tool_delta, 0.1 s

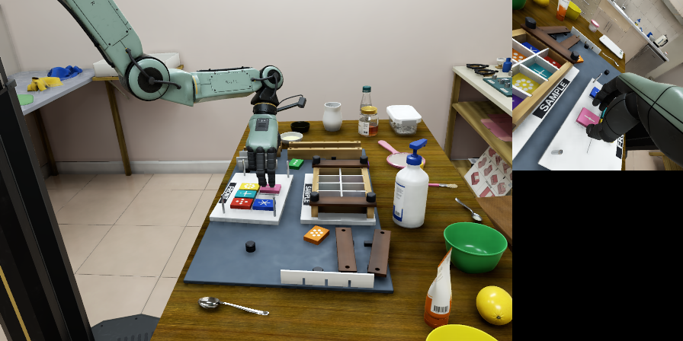R 3 506 1031, -1 100 1, -21 0 -98, 43, tips 19 25 149, 31 87 150, 8 87 150, -13 48 80. Base. Camera 577, -3 43 90, 100 7 0

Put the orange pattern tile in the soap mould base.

R499501500500500500499t500500500i500500500m500500500r500500500
